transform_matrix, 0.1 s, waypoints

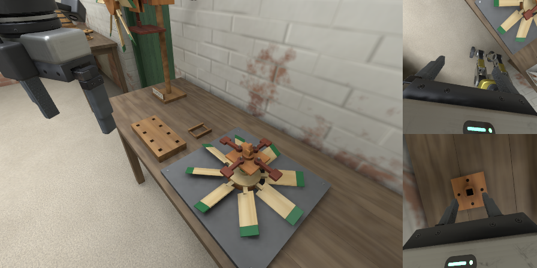R 353 -656 72, -20 -35 -92, -87 49 0, 56. L 278 294 376, 0 0 -100, 0 -100 0, 110. Base. Camera 120 29 535, 73 26 -63, 34 -94 0
right matrix: -0.452 -0.870 -0.198 0.353 -0.797 0.493 -0.348 -0.656 0.400 0.001 -0.916 0.072; gripper: 0.056
left matrix: 1.000 -0.001 0.001 0.278 -0.001 -1.000 0.000 0.294 0.001 0.000 -1.000 0.376; gripper: 0.110
base: 0.000 0.000 0.000

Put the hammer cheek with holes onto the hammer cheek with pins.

right matrix: -0.452 -0.869 -0.200 0.353 -0.794 0.494 -0.355 -0.656 0.407 -0.002 -0.913 0.070
left matrix: 1.000 -0.001 0.001 0.277 -0.001 -1.000 0.000 0.294 0.001 0.000 -1.000 0.376
base: 0.001 0.000 0.000
